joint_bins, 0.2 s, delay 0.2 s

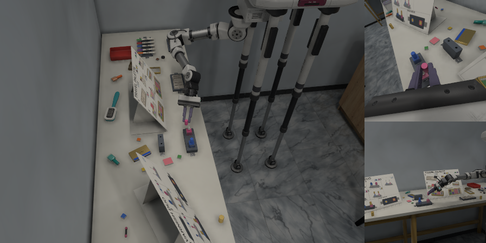R joints 18 76 -97 122 -139 47 44, 571 458 107, 21 78 -59, 96 -27 -1, 16. Torso joints 651. Base. Camera 706 1529 1271, -7 -67 -74, -100 9 1

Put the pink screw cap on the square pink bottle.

128 128 128 128 128 128 128 1 128 128 128 128
